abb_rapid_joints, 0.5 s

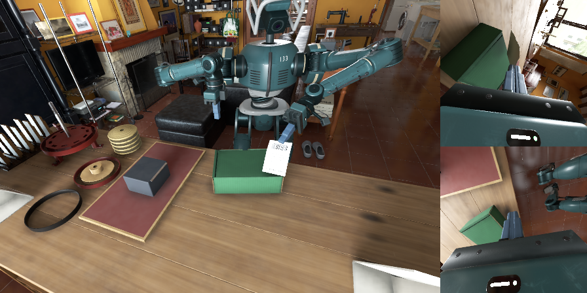R joints 96 52 -75 112 -79 106 -13, 404 -216 1033, 0 1 -100, -97 24 0, 0. L joints 115 35 -120 112 -143 30 -6, 555 28 1021, 69 -53 -49, 43 -25 87, 0. Torso joints 350. Base. Camera 1176 -79 1450, -80 -14 -59, -13 99 -6
T_ROB_R: MoveAbsJ [95.8,52.0,-74.8,112.3,-78.7,106.5,-13.5], vmax, fine, tool0;
T_ROB_R: g_MoveTo 0.0;
T_ROB_L: MoveAbsJ [114.8,35.3,-120.2,112.3,-143.0,29.6,-5.8], vmax, fine, tool0;
T_ROB_L: g_MoveTo 0.2;
Set_torso [349.6];
Set_base [0.0,0.0,0.0];

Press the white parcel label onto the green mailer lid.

T_ROB_R: MoveAbsJ [93.1,38.8,-75.8,86.0,-77.7,94.2,-36.0], vmax, fine, tool0;
T_ROB_R: g_MoveTo 0.5;
T_ROB_L: MoveAbsJ [102.2,6.1,-110.5,106.2,-156.1,75.9,22.7], vmax, fine, tool0;
T_ROB_L: g_MoveTo 0.0;
Set_torso [348.4];
Set_base [0.1,-0.1,0.0];
